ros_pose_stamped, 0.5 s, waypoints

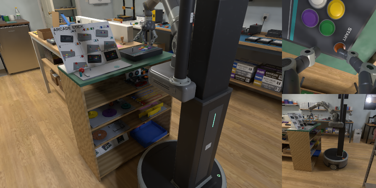R 710 -266 959, 0 0 -100, 91 42 0, 36, tips 0 -31 176, 30 124 158, 0 28 178, -30 124 157. Base. Camera -544 697 1335, 72 -50 -49, -58 -82 -2
pose: {position: {x: 0.7102, y: -0.2664, z: 0.9592}, orientation: {x: 0.540, y: 0.842, z: 0.000, w: 0.001}}
gripper: {position: 0.0357}
thumb: {thumb_x: 0.0000, thumb_y: -0.0307, thumb_z: 0.1756}
index: {index_x: 0.0303, index_y: 0.1237, index_z: 0.1579}
middle: {middle_x: 0.0000, middle_y: 0.0283, middle_z: 0.1776}
ring: {ring_x: -0.0303, ring_y: 0.1239, ring_z: 0.1570}
base: {forward: 0.0000, left: 0.0000, turn_left: 0.000}

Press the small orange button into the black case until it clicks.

pose: {position: {x: 0.7099, y: -0.2664, z: 0.9458}, orientation: {x: 0.536, y: 0.844, z: 0.000, w: 0.002}}
gripper: {position: 0.0381}
thumb: {thumb_x: 0.0000, thumb_y: -0.0311, thumb_z: 0.1756}
index: {index_x: 0.0303, index_y: 0.1242, index_z: 0.1580}
middle: {middle_x: 0.0000, middle_y: 0.0304, middle_z: 0.1791}
ring: {ring_x: -0.0303, ring_y: 0.1239, ring_z: 0.1575}
base: {forward: 0.0005, left: 0.0000, turn_left: 0.000}
